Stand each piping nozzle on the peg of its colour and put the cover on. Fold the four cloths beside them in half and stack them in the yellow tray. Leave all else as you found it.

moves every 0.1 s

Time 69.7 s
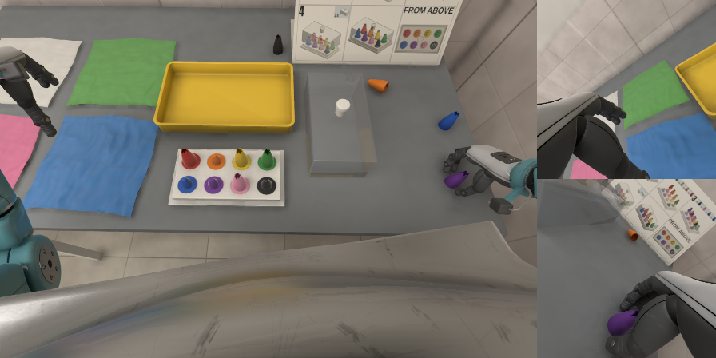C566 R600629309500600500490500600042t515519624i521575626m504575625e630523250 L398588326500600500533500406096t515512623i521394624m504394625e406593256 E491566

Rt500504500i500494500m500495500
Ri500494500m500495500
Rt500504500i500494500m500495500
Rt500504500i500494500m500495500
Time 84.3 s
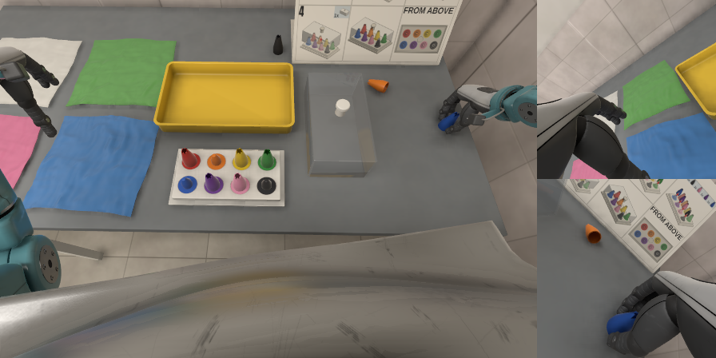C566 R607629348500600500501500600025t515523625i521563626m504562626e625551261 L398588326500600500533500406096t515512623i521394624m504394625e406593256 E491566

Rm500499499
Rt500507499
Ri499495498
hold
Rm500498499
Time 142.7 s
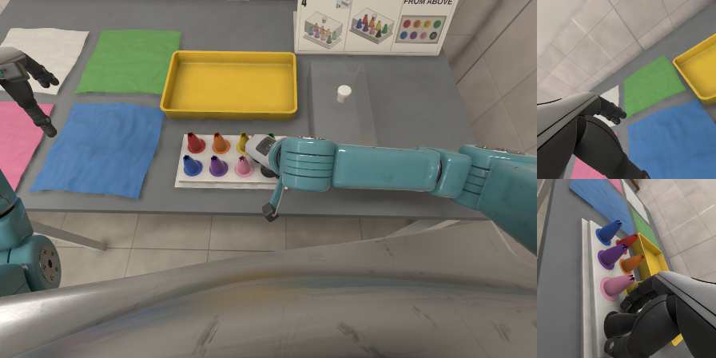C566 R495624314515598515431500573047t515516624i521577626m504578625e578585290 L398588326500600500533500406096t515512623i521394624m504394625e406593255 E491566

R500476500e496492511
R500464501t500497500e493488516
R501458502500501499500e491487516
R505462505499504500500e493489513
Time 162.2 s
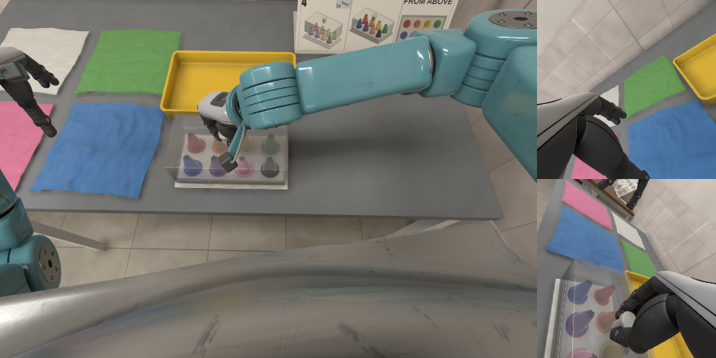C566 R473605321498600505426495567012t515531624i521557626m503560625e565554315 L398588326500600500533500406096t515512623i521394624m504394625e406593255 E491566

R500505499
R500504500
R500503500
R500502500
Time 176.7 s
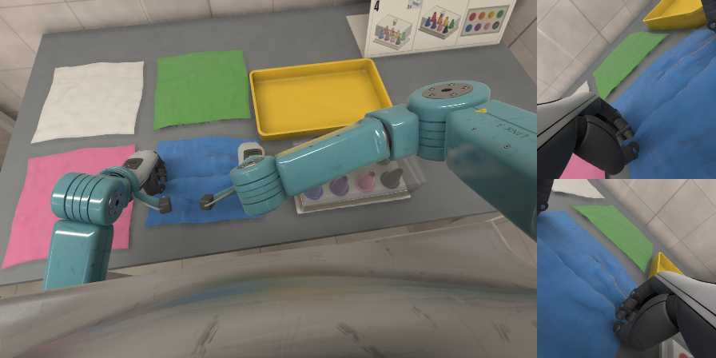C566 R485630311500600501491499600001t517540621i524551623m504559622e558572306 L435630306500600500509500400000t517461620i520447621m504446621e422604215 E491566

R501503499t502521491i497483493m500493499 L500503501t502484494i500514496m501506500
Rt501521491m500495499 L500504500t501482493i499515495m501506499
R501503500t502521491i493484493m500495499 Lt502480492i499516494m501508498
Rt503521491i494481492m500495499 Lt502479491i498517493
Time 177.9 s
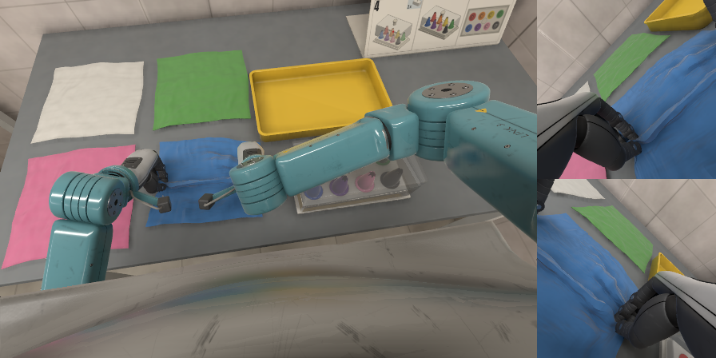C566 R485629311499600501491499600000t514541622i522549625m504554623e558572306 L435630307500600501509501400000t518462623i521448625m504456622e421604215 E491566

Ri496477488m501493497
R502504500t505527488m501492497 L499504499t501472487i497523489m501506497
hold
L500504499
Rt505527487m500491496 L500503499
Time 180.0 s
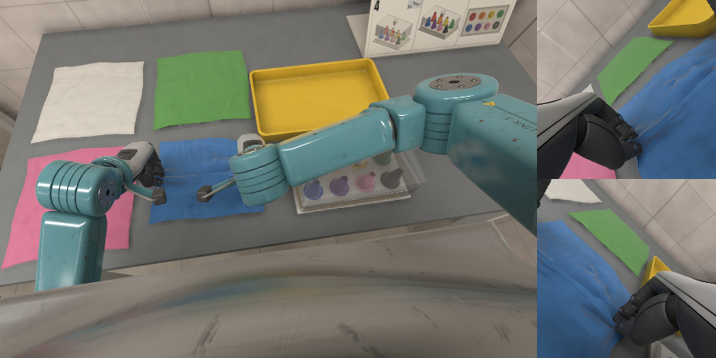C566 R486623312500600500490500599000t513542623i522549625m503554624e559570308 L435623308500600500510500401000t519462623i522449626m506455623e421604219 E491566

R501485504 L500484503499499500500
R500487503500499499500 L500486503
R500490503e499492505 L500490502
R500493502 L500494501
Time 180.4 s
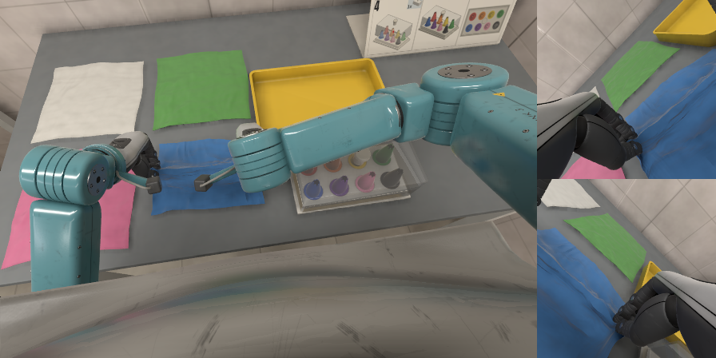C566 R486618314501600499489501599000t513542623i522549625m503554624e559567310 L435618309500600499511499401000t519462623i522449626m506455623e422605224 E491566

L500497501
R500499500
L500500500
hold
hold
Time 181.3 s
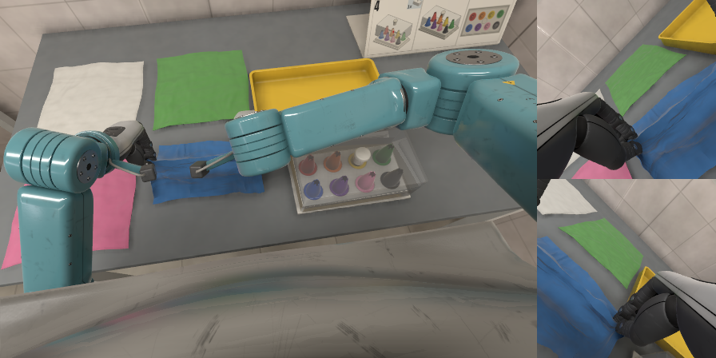C566 R485611317501600499488501599000t513542623i522549625m503554624e559563311 L434611311500600499512499401000t519462623i522449626m506455623e419604230 E491566

R498478514501499501500 L498478511501498500500
R498479514501499501500 L498478512
R498480516 L497479514500499500500
R498481518500499500500 L497480516
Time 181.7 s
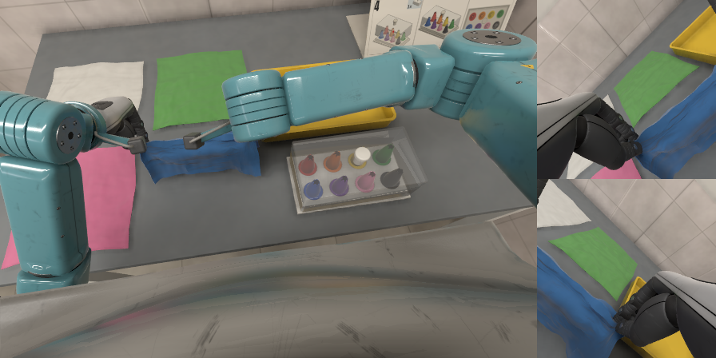C566 R484603323500600500487500599000t513542623i522549625m503554624e560558314 L433603316500600500514500401000t519462623i522449626m506455623e418602241 E491566

R497481519 L497482518
R497483519 L497484519e493490527
R497484520 L497485520e487487525
R497485521 L497486520e490487524
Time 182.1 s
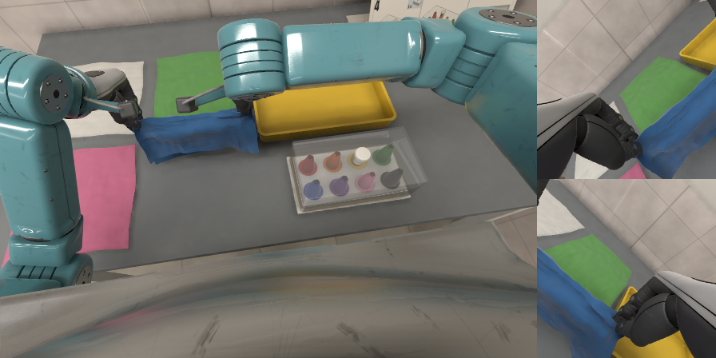C566 R483596331500600500486500599000t513542623i522549625m503554624e560553315 L432596324500600500514500401000t519462623i522449626m506455623e415598252 E491566

R498487520 L497487518
R498489517 L498489516
R498491512 L498491512
R499494508e499492502 L499494508
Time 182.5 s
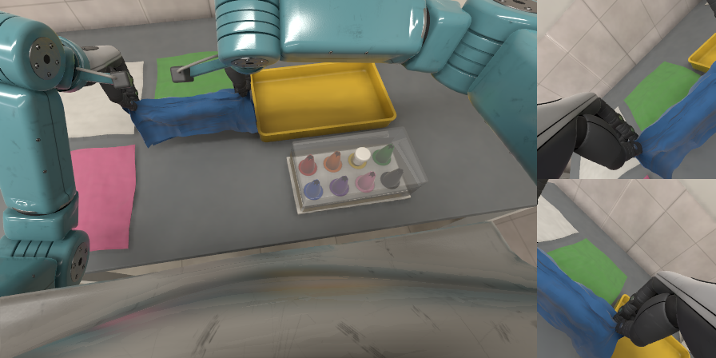C566 R482591339500600500486500599000t513542623i522549625m503554624e559550316 L431591331500600500514500401000t519462623i522449626m506455623e415594260 E491566

R500497505 L500497504
R500499502
hold
hold
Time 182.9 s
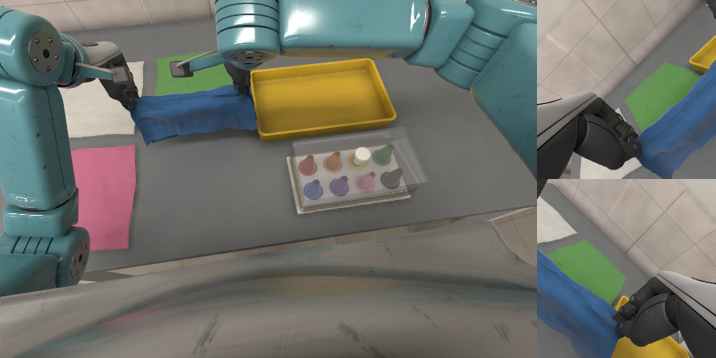C566 R482590340500600500486500599000t513542623i522549625m503554624e559548317 L431590332500600500514500401000t519462623i522449626m506455623e415593261 E491566

hold
hold
hold
hold
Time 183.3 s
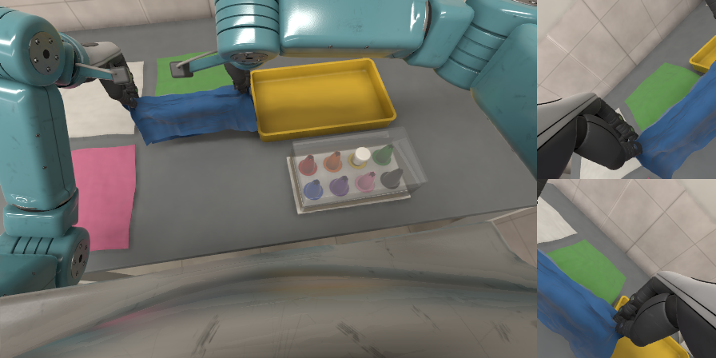C566 R482590340500600500486500599000t513542623i522549625m503554624e559548317 L431590332500600500514500401000t519462623i522449626m506455623e415593261 E491566

hold
hold
hold
hold
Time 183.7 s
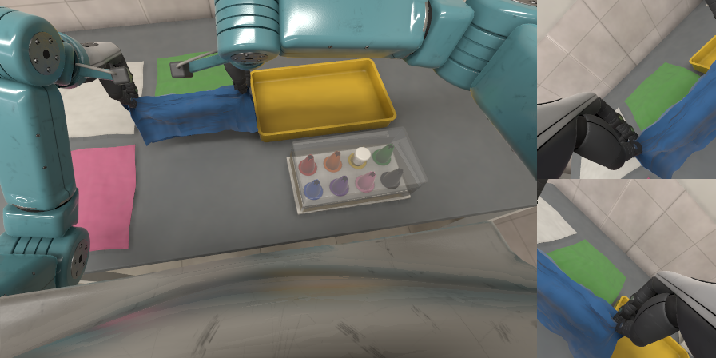C566 R482590340500600500486500599000t513542623i522549625m503554624e559548317 L431590332500600500514500401000t519462623i522449626m506455623e415593261 E491566

hold
hold
hold
hold
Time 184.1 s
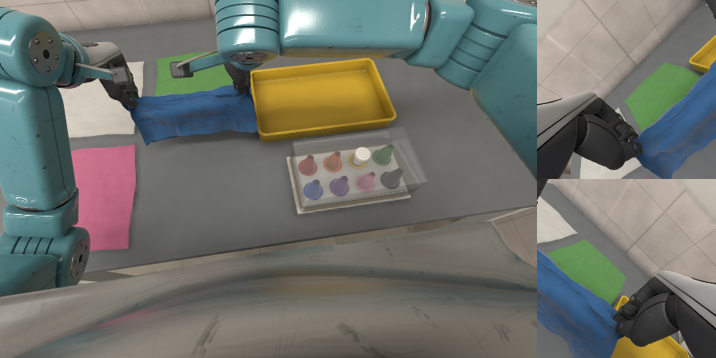C566 R482590340500600500486500599000t513542623i522549625m503554624e559548317 L431590332500600500514500401000t519462623i522449626m506455623e415593261 E491566

R504500507501500500500 L503500507501499501500
R508499514502500500500 L508499515502499501500
R513499522503500500500 L513498522503500501500e499492512
R516499527504500501500 L515498527504500500500e498489515
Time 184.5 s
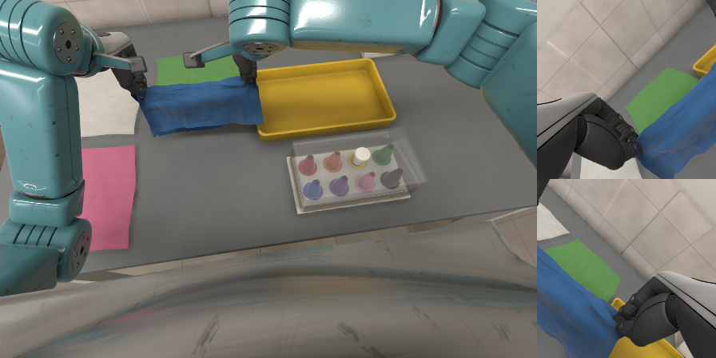C566 R486590347500600503486497599000t513542623i522548625m503554624e562548317 L435590339499600503514503401000t519462623i522449626m506455623e415591265 E491566

R518499529504500501500 L516499529504500500500e501489516
R519499529504500500500 L519499529504500500500e501488517
R522499527503500500500 L522499527504500501500m499507496e501487517
R523499524503500500500 L523500525504500501500e500486517
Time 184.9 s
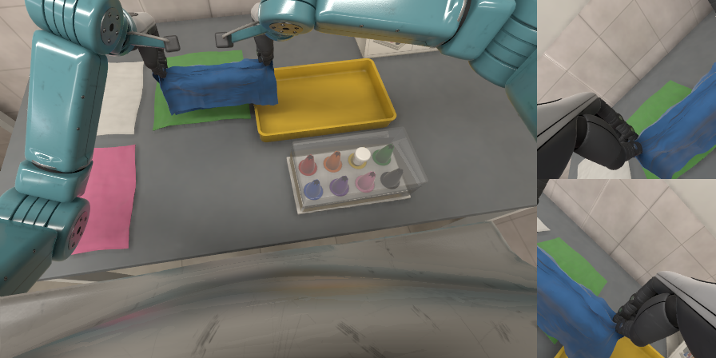C566 R495590359499600508486492599000t513542623i522548625m503554624e570547316 L443590351498600508515508401000t519462623i522449626m506455623e416586272 E491566

R525500523504500501500 L525500523504500500500e499485517
R527500521504500501500 L526500521504500500500t500471486e499483517
R529501519504500501500 L528500519504500500500e501483516
R529501517504500500500m501491496 L529501517504500500500e505483516
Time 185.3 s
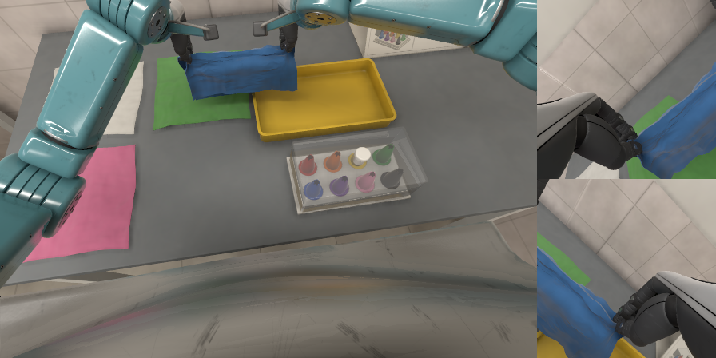C566 R506590368498599514486486598000t513542623i522548625m503553624e579546313 L455590360497599513515514402000t519462623i522449626m507455623e416579280 E491566

R530502516503500500500 L530502516503500500500e512488514
R530502517503500500500 L530502516503500500500
R530502517503501501500 L531501516503501500500
R530501516503501501500 L531500516503501500500
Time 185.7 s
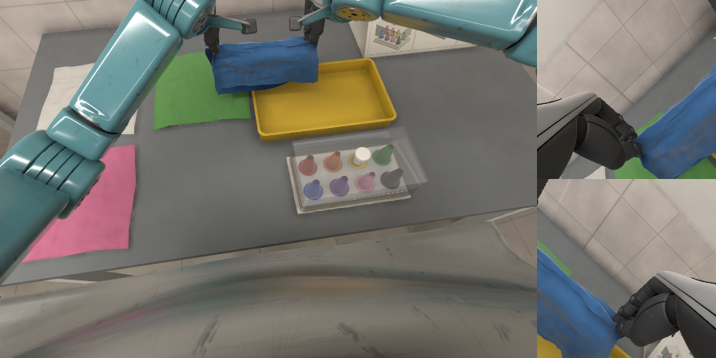C566 R519590375497598518486482597000t513542623i522548625m503553624e588546309 L468590368497598517514518403000t519462623i522449626m507455623e424574285 E491566

R530501515503500500500 L530501516503500500500
R530501516503500500500 L530501516504500500500
R531502516503500501500e516496490 L531502516504500500500e520485511
R531502516503500501500 L531502516503500501500e517477514
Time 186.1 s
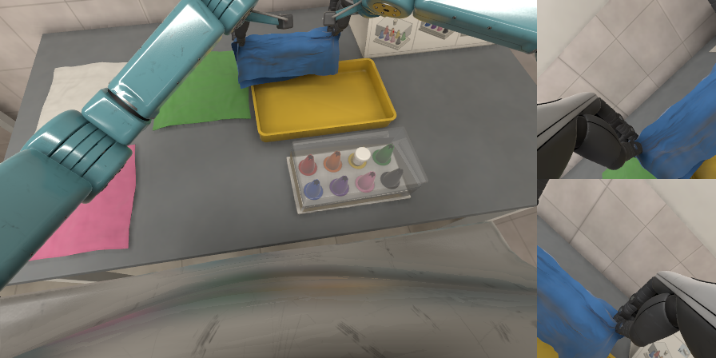C566 R532591382497597522486477596000t513542623i522548625m503553624e596546305 L481591375496597522514522404000t519462623i522449626m507455623e434570290 E491566

R530501516503500500500 L530501516503500501500e519475513
R530502516503500500500t506527486 L529501515503500500500e521475511
R527501514 L526501514503500500500e521477508
R523501512502500501500 L523501512e522480505
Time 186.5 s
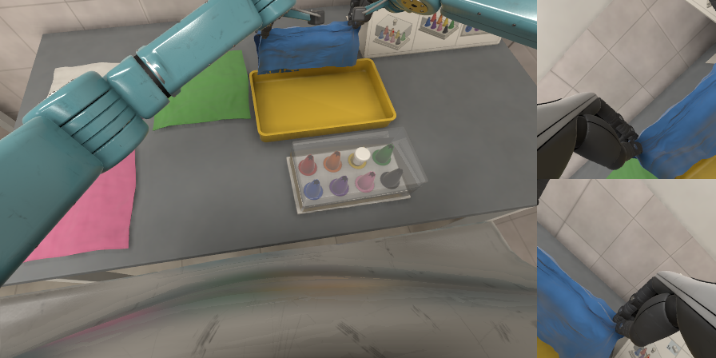C566 R544591388496597526486474596000t513542623i522548625m503553624e601545302 L492592381495596526514526405000t519462623i522449626m506455623e444559295 E491566

R518501510502500500500 L518501509502501500500e519485503
R513501507502500500500 L513500507e514490501
R506500503 L506500503501500499500e507495501
hold
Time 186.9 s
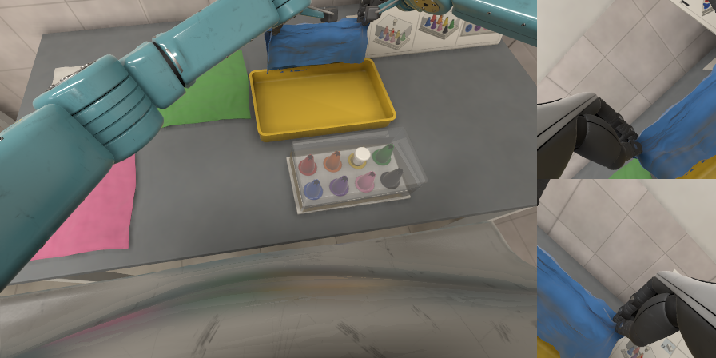C566 R548592391496596528486472595000t513542623i522548625m503553624e602545300 L497592384496596527514528405000t519462623i522449626m506455623e450554295 E491566

hold
hold
hold
hold
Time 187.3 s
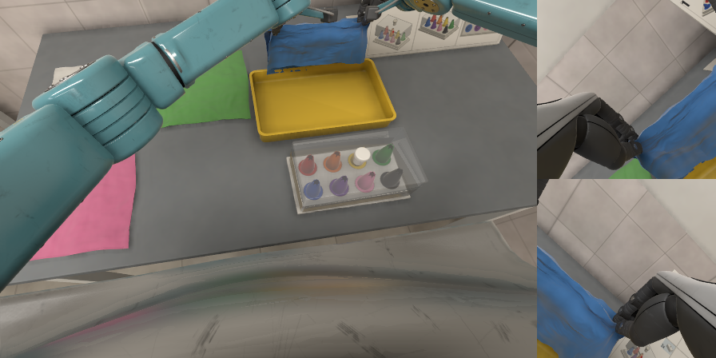C566 R548592391496596528486472595000t513542623i522548625m503553624e603545300 L497592384496596527514528405000t519462623i522449626m506455623e450554295 E491566

hold
hold
hold
hold
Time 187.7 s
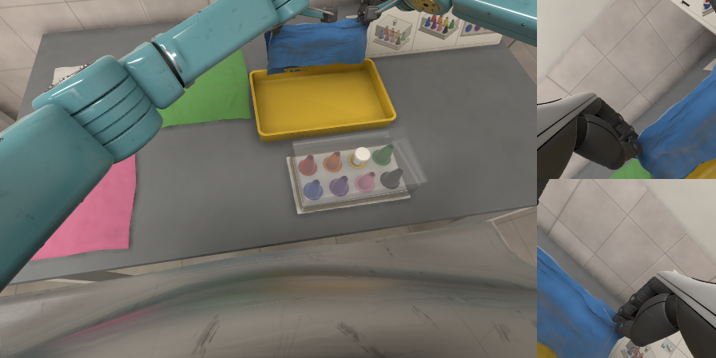C566 R548592391496596528486472595000t513542623i522548625m503553624e603545300 L497592384496596527514528405000t519462623i522449626m506455623e450555295 E491566

hold
R501503499 L500503499
R501507498 L500507498e498501501
R501511496 L501511496e496500501
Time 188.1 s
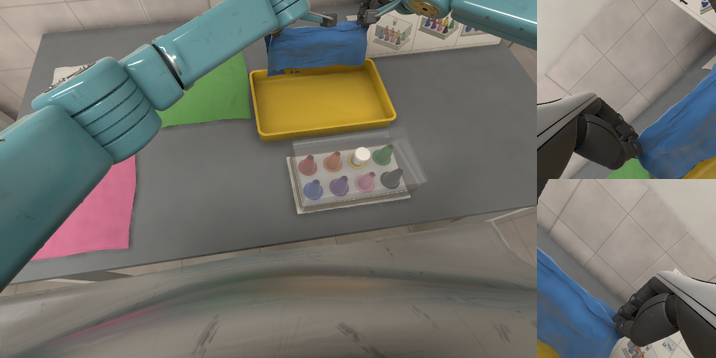C566 R548594390496596528486472595000t513542623i522548625m503553624e603545300 L497594383496596528514528405000t519462623i522449626m506455623e449555295 E491566

R501514495499501500500 L501513496e495500501
R501515494 L501514495e496500501
R500515494 L501514494e495500501
R501513493 L501513492500501500500e494499501
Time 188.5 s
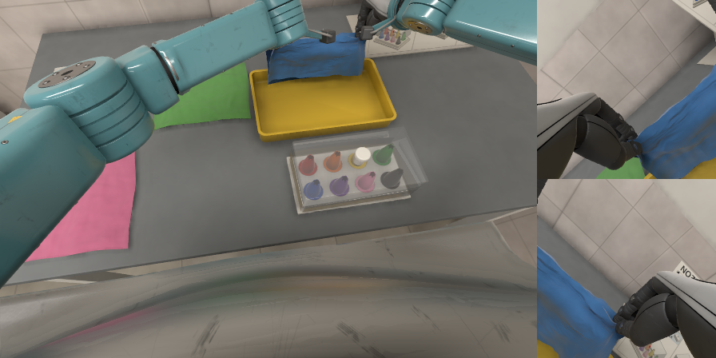C566 R549600388496596527487473595000t513542623i522548625m503553624e603547299 L498600381496596528514528405000t519462623i522449626m506455623e447555296 E491566

R501512491 L501513491e494499501
R501510489 L501510489e493499501
R502509487501500500500 L502508487500500500500e492502501
R502506486 L502506486
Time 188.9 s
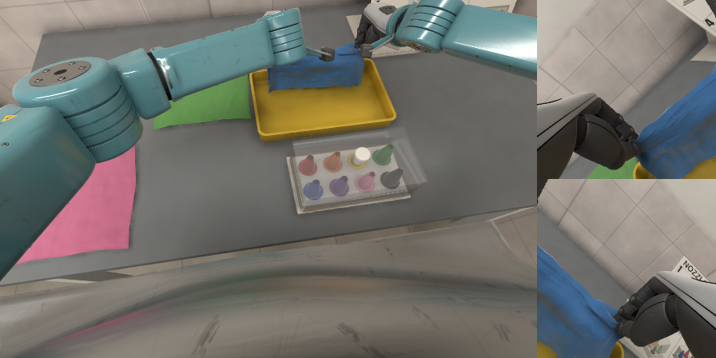C566 R549604384496596528487472595000t513542623i522548625m503553624e605549296 L498604376496596528513528405000t519462623i522449626m506455623e444555296 E491566

R502506485501500500500 L502506485501500500500
R502506485 L502506485
R502507486 L502507486
R502507486501500500500 L502507486500500501500
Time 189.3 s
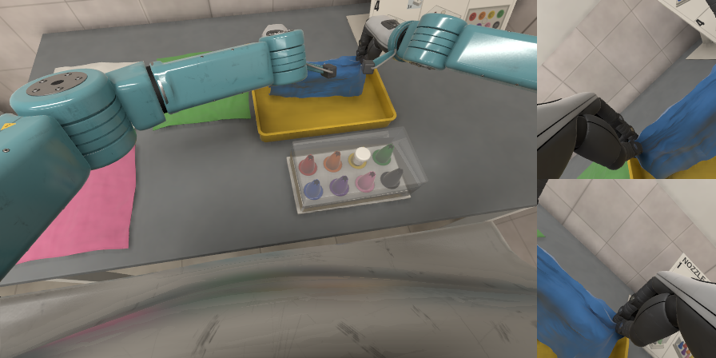C566 R550607377496596529487471595000t513542623i522548625m503553624e609551292 L499606369496596529513529405000t519462623i522449626m506455623e441558295 E491566

R502507486 L502508486501500501500
R502508486 L502508487
R502508487 L501509487
R502509487501500501500 L502509487501500500500
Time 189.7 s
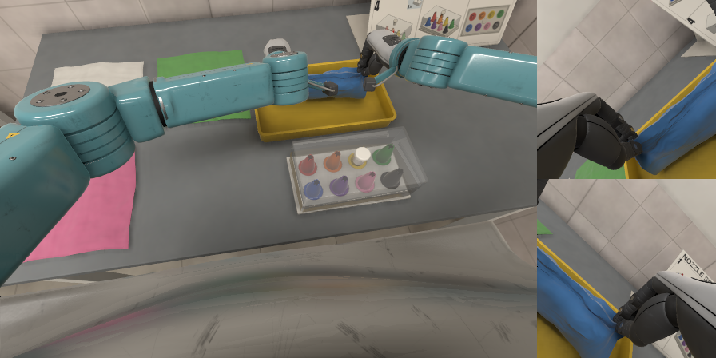C566 R551610371496595530487470594000t513542623i522548625m503553624e611552289 L500610364495595530513531406000t519462623i522449626m506455623e440561294 E491566

R502509488 L502509487
R502510488501500500500 L502509488
R502510488 L502510488
R501511488501500500500 L502511488501500500500
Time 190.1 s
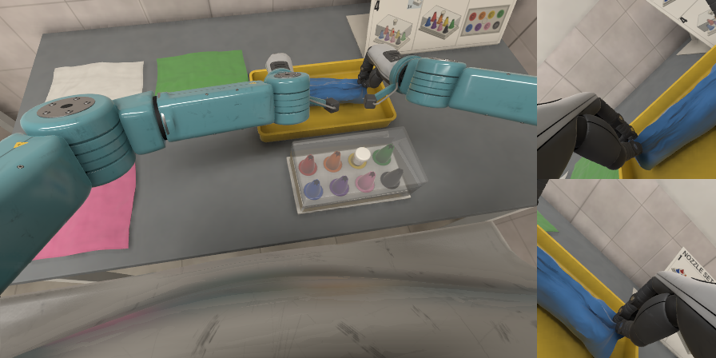C566 R552613366496595531487469594000t513542623i522548625m503553624e613553286 L501613359495595531513531406000t519462623i522449626m506455623e439564293 E491566

R502511489 L501511489
R502511489 L501511489501500500500
R502511489501500500500 L501512490e501513492
R501512490 L501513490501500501500e502517489
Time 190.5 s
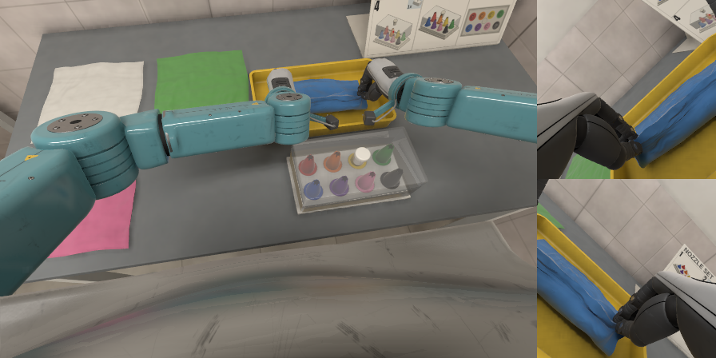C566 R553618362496594532487467594000t513542623i522548625m503553624e614555283 L501618354496594533513533406000t519462623i522449626m506456623e438569290 E491566

R501513491 L501512490
R501512492 L502511491501500500500
R501510493501500500500 L501510493
R501507494 L501508495
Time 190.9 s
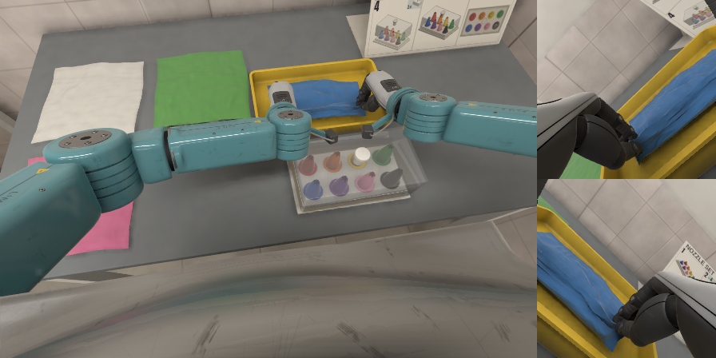C566 R553624358496594534487466593000t513542623i522548625m503553624e614558281 L502624351495594534513534407000t519462623i522449626m506456623e439573287 E491566

R501505496 L500505497
R500503498
L500501499
R500500500
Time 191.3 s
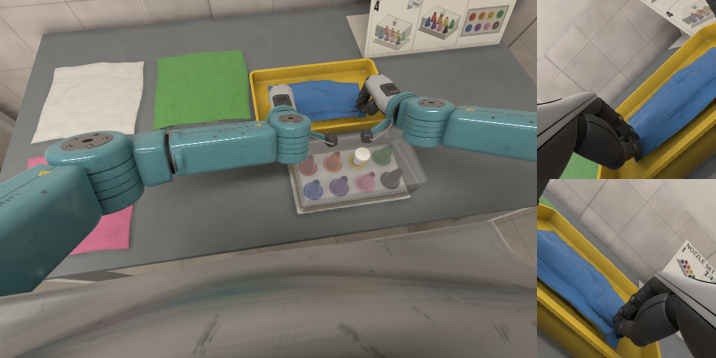C566 R553625357496594534487466593000t513542623i522548625m503553624e614558280 L502625350495594534513534407000t519462623i522449626m506456623e439574287 E491566

hold
hold
hold
R500499499499500500500 L500498499
R501497497498500500500 L500497497498499500500
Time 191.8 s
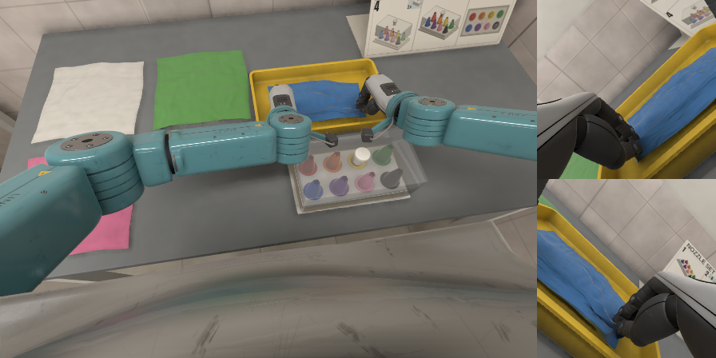C566 R553624357496594533487467593000t513542623i522548625m503553624e614558280 L502624349495594533513534407000t519462623i522449626m506456623e439574287 E491566

R501495495497500500500 L501495495497499499500
R501494494496500500500 L501494494496500499500
R501494493495501500500 L500494494495500499500
R501495493494501500500 L501495493494500499500
